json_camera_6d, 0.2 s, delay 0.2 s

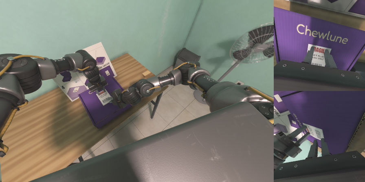R -172 59 674, -72 15 68, 43 86 27, 12. L -254 7 739, 0 55 83, 79 -51 34, 34. Base. Camera 715, 0 -56 -83
{"right": {"position": [-0.172, 0.059, 0.674], "rotation": [0.542, -0.490, 0.683, 0.433, 0.859, 0.273], "gripper": 0.012}, "left": {"position": [-0.254, 0.007, 0.739], "rotation": [-0.608, -0.661, 0.440, 0.794, -0.506, 0.336], "gripper": 0.034}, "base": [0.000, 0.000, 0.000]}

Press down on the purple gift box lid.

{"right": {"position": [-0.114, 0.046, 0.688], "rotation": [0.530, -0.321, 0.785, 0.538, 0.843, -0.019], "gripper": 0.012}, "left": {"position": [-0.254, 0.009, 0.743], "rotation": [-0.607, -0.659, 0.444, 0.794, -0.507, 0.334], "gripper": 0.034}, "base": [0.000, 0.000, 0.000]}
